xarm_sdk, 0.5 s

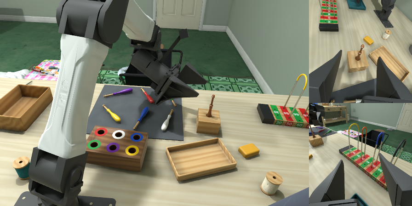R 292 -396 127, 77 63 -12, 64 -73 24, 75. L 361 24 125, -36 -83 -43, -92 39 3, 75. Camera -157 117 429, 81 4 -58, 7 -100 3
right.set_servo_cartesian([292.1, -395.7, 126.6, 116.2, -74.6, 104.1])
right.set_gripper_position(850)
left.set_servo_cartesian([361.0, 24.4, 124.5, 176.0, -64.3, -109.3])
left.set_gripper_position(850)

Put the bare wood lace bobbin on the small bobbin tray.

left.set_servo_cartesian([356.6, 16.2, 115.0, 174.4, -64.0, -107.9])
